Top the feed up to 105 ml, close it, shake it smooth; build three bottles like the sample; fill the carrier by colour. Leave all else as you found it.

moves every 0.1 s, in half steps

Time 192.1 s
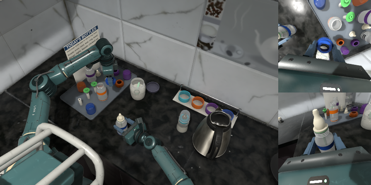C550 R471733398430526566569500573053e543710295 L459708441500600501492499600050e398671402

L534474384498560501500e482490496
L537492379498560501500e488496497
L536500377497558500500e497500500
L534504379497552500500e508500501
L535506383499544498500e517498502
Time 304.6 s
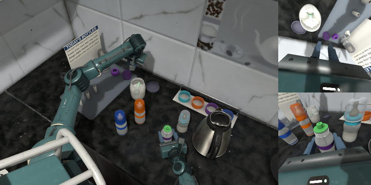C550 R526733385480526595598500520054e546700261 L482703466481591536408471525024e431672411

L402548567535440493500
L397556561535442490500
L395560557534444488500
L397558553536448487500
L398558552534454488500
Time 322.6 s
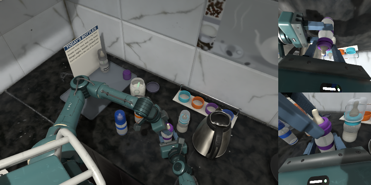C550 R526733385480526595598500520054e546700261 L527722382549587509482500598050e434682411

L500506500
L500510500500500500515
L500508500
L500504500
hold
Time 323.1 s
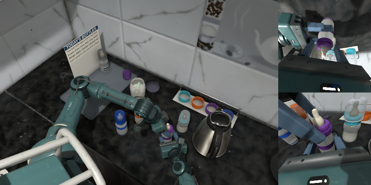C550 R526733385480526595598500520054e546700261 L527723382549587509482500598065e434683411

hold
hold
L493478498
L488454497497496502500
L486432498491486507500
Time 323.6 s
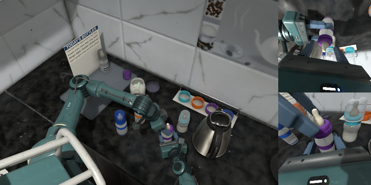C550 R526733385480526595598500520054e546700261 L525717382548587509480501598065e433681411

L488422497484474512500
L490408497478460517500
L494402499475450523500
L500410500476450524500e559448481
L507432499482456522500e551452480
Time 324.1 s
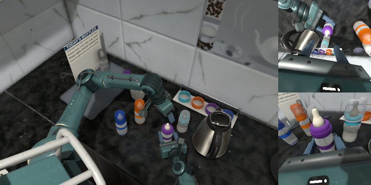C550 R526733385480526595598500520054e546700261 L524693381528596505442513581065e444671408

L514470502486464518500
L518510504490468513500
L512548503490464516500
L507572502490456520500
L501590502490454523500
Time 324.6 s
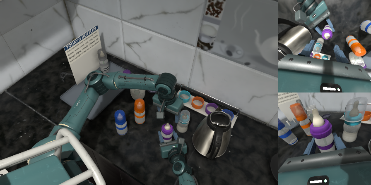C550 R526733385480526595598500520054e546700261 L527702382510599502416507553065e454669405

L499592498490456520500
L497576500494468515500
L497552500499480508500
L500526500
L500508500500498500500
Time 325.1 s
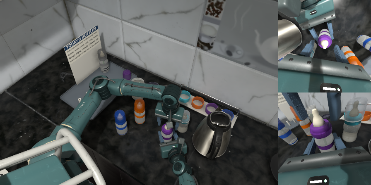C550 R526733385480526595598500520054e546700261 L527717382500600500406500534065e456676404

L500500500
hold
hold
L500514500
L500528500
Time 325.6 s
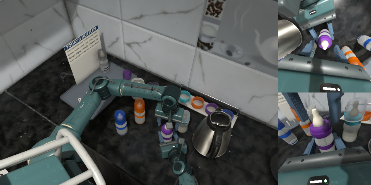C550 R526733385480526595598500520054e546700261 L527719382500600500406500534065e456677405

L500534500e498510501
L502530499e500502500
L502518499e500500500
L500506500e498506501
Le500502500
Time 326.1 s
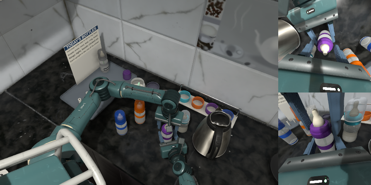C550 R526733385480526595598500520054e546700261 L527724382500600500406500534065e456679405

L500500500500500500492
hold
hold
L500500500500500500492
hold
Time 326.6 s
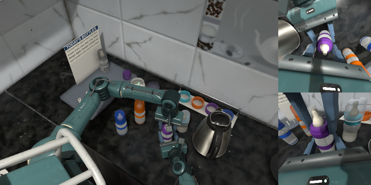C550 R527733385480526595598500520054e546700261 L527724382500600500406500534051e456678405

L500500500500500500492
hold
L500500500500500500492
hold
hold
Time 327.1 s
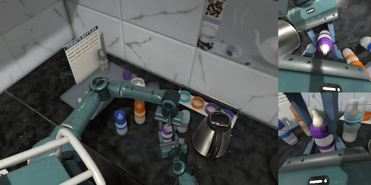C550 R526733385480526595598500520054e546700261 L527724382500600500406500534050e456678405

L500502500
L500502500500504500500
L500502500500524500500
L500502500500548500500
L500502500500576500500
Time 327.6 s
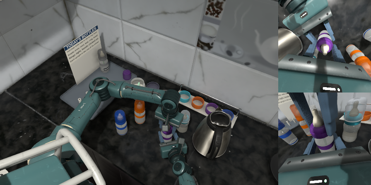C550 R526733385480526595598500520054e546700261 L527724382500600500417500556050e456679405

L500504500500596500500
L500504500500606500500e502498499
L500504500502608499500
L500504500502606499500
L500504500502606499500
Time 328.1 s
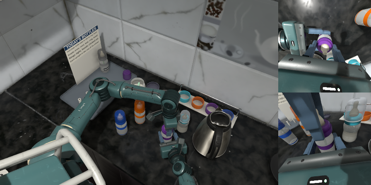C550 R526733385480526595598500520054e546700261 L526724382500600500499500600050e456679405

L500504500502608499500
L500504500502608499500e502498499
L501504502502606499500
L501504502502606499500
L500504503502608499500
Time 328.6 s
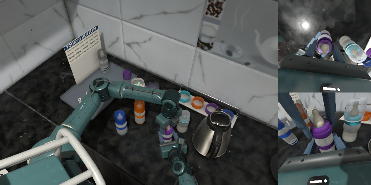C550 R526733385480526595598500520054e546700261 L526724382500600499583501556050e456680405

L500504503502608499500e499496498
L501504502502606499500
L501504502502606499500
L501504502502608499500
L501504502500608497500e494500502
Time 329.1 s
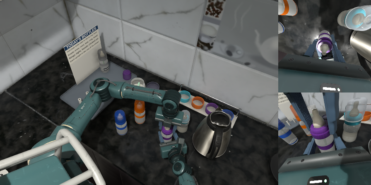C550 R526733385480526595598500520054e546700261 L527724382499600500592501461050e456680405

L501504502500606497500
L501504502500606497500
L500504500500608497500
L500504500500604497500e497500502
L500504500500586500500
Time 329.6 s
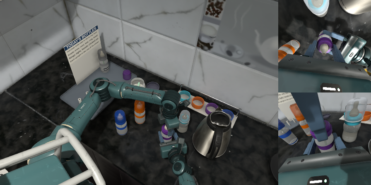C550 R526733385480526595598500520054e546699261 L527725382500600500521500402050e456680405

L500504500500566500500
L500504500500538500500
hold
hold
L500504503500500500515
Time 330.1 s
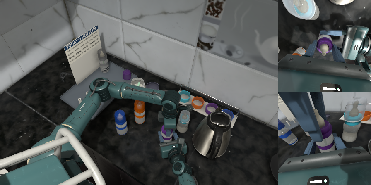C550 R526733385480526595598500520054e546700261 L527725382500600500497500400051e456680405

hold
L500502500
hold
L500498500500494500500
L500500500500476500500
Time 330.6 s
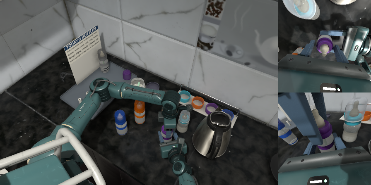C550 R526733385480526595598500520054e546700261 L527725382500600501501501400065e456680405

L500500500500454500500
L500500500498430501500e498496501
L500500500498412501500
L500500500500402500500
L500500500500400500500
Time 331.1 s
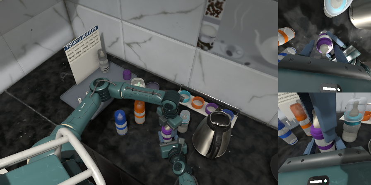C550 R526733385480526595598500520054e545700261 L527725382500600500568500427065e456680405

Re502500499 L498500501500402500500e498496501
L498500501500402500500
L500500500500400500500
L500498500498400501500
L499500498498402501500e499494498
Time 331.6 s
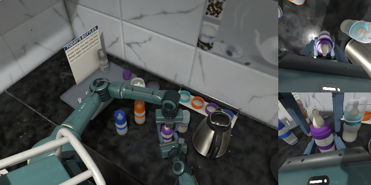C550 R526733385480526595598500520054e546700261 L527725382500600500600500509065e456680405

L499500498500404500500
L500500500500420500500
L500500500500440500500
L500500500500466500500
L502500499500488500492
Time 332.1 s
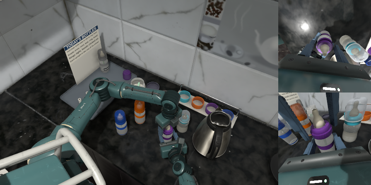C550 R526733385480526595598500520054e546700261 L526725382500600500580500560065e456679405

hold
L500500500
L500500500500502500492
hold
L500500500500500500492
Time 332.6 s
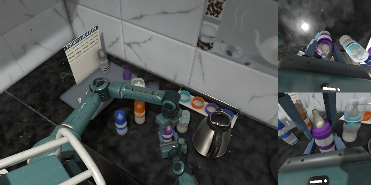C550 R526733385480526595598500520054e546700261 L527725382500600500580500560050e456679405

hold
L500500500500500500492
hold
hold
L500500500500520500500
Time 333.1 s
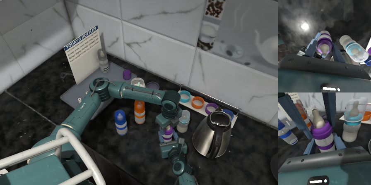C550 R526733385480526595598500520054e546700261 L527725382500600500581500559050e456679405

L500500500500544500500
L500500500500568500500
L500500500500584500500
L500500500500592500500e500498503
L500500500500594500500
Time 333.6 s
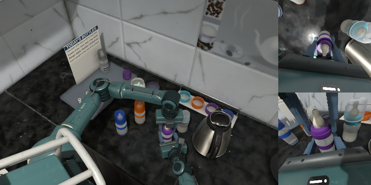C550 R526733385480526595598500520054e546700261 L527725382500600500600500492050e456680405

L500500500500592500500
L500500500502592499500
L500500500502594499500e498496501
L500500500500594500500
L500500500500592500500
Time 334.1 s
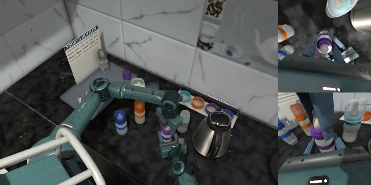C550 R526733385480526595598500520054e545700261 L527725382500600500559500420050e456680405

L500500500502590499500
L500500500502576499500
L500500500500556500500
L498500501500532500500
L498500501500516500500
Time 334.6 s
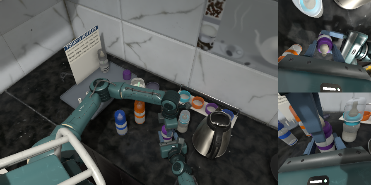C550 R527733385481526595598500519054e546699261 L527725382500600499513499401050e456681405

Le500492503
hold
hold
L500500503501502502516
hold
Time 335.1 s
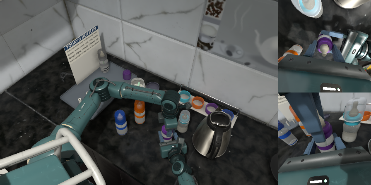C550 R526733385481526595598500520053e546699261 L527725382500600500512500401055e456680405

hold
hold
hold
hold
L502476499
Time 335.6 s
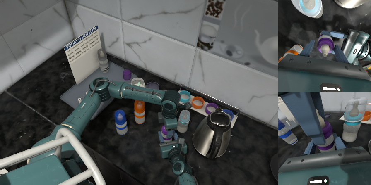C550 R526733385480526595598500520053e545700261 L527725382500600500511500401066e456679405

L500452500
L500440500
L498442501500498500500
L497438505502492499500
L491440515502484499500
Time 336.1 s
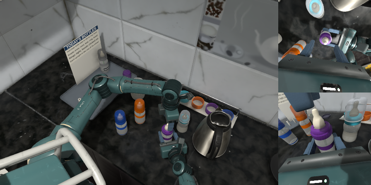C550 R526733385480526595598500520053e545700261 L526709383501600501515501401066e457674404

L480458539502472496500
L467476564503460495500
L457488585503446495500e438494521
L453490593504434492500e432498520
L453490593503430490500e430502517
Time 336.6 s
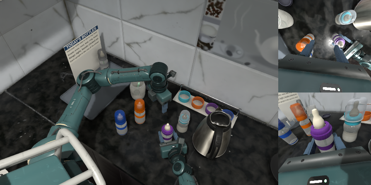C550 R526733385480526595598500520053e546700261 L516703402505600505559501419066e444671408

L455492589501430489500e434502514
L460492582500430487500
L462492578500430487500
L463494575499430488500
L463492573497430487500
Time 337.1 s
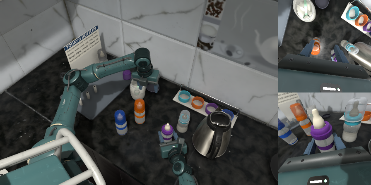C550 R526733385480526595598500520053e546700261 L505701424512599510596491472066e430673411

L465492571498430484500
L465492571496430482500
L465494568494430482500
L466494570494430482500
L468492569494432482500
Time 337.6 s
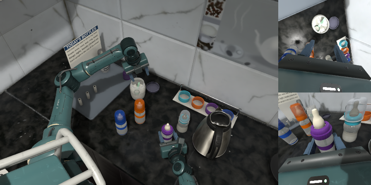C550 R526733385480526595598500520053e546700261 L496699443520597516590476536066e420674411

L466492567492432481500
L466494567491432479500
L465494571488432479500e483496498
L465494571488434479500e482494496
L465498571490434477500
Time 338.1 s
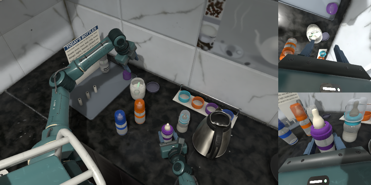C550 R526733385480526595598500520053e546700261 L486697462526594522545468583066e415674410

L465508571487434477500
L463518573486434476500
L465530571485434474500
L465544568485434474500
L471564561483436472500
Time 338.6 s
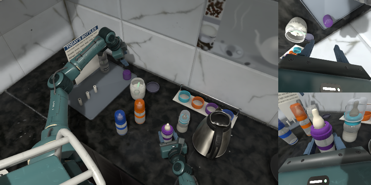C550 R526733385480526595598500520053e546700261 L477706480533590528480478596066e412677410

L477582551483438472500
L483596536483442475500
L489600521484448477500
L497582510488462481500
L500556503493476488500
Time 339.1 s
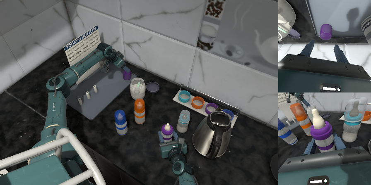C550 R526733385480526595598500520053e546700261 L473729487538587532437498578066e408682410

L500528500
L500510500499498498500
hold
L502500499500500500500
hold
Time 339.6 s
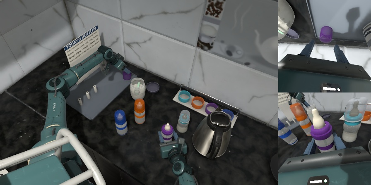C550 R526733385480526595598500520053e546700261 L474731487538587532435500576066e408683409

hold
hold
L504520505
L507540509
L510552513
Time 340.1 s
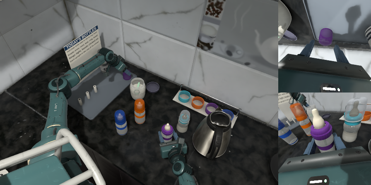C550 R526733385480526595598500520053e546700261 L474737489538587532435500576066e409684410

L510550513
L509546508e524508504
L508538507
L504520505
hold
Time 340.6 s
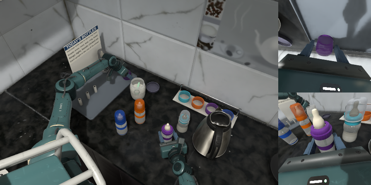C550 R526733385480526595598500520053e546700261 L476746491538587532435500576066e415687410

hold
L500498500500500500497
L500500500
L500500500500500500497
hold
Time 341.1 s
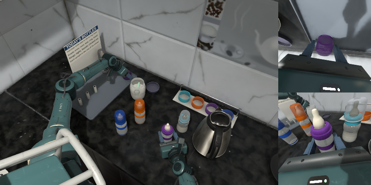C550 R526733385480526595598500520053e546700261 L476746491538587532435500576060e415687410

L500500500500500500497
hold
L500500500500500500497
hold
L500500500500500500497
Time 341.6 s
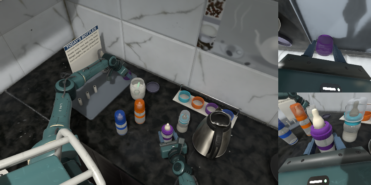C550 R526733385480526595598500520053e546700261 L476746491538587532435500576051e415687410

hold
L500500500500500500497
hold
hold
hold
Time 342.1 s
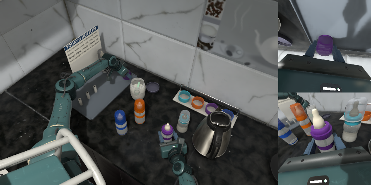C550 R526733385480526595598500520053e546700261 L476746491538587532435500576049e415687410

L502476499500502500497
L502446499500504500500
L502416493500512500500
L508400484500520500500
L515390470500528500500
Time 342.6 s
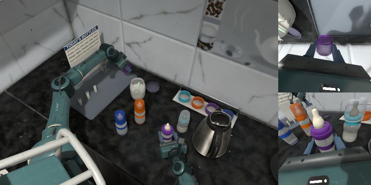C550 R526733385480526595598500520053e546700261 L478727488542587528444500583048e413683410

L522390454500532500500
L534402433500538500500
L541418417500540500500
L546438403500542500500
L550458392500544500500
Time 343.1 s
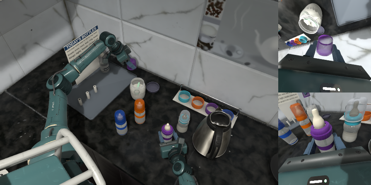C550 R526733385480526595598500520053e546700261 L488705467549587512477500597048e410679410

L555476385500548500500e495494497
L555490383498548501500e499494498
L554498381498548501500
L554502381497550500500
L554502381499550498500
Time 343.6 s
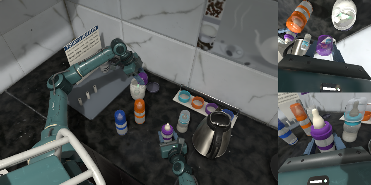C550 R526733385480526595598500520053e546700261 L502702436549587489522500598048e411678410

L554502384500546500500
L550502389500542500500
L548500396498540501500e540496502
L547500394497540500500
L549500390499538498500
